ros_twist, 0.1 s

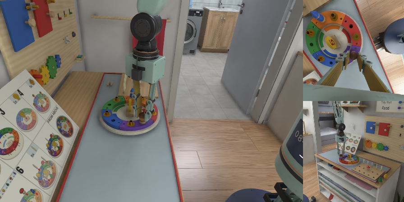R 642 -225 90, 0 0 -100, -82 57 0, 32. Base. Camera 669 435 557, -7 -85 -52, -100 5 6

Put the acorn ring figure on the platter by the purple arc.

twist: {linear: {x: 0.000, y: 0.000, z: 0.000}, angular: {x: 0.00, y: 0.00, z: 0.00}}
gripper: {position: 0.046}
cmd_vel: {linear: {x: 0.000, y: 0.000}, angular: {z: 0.00}}
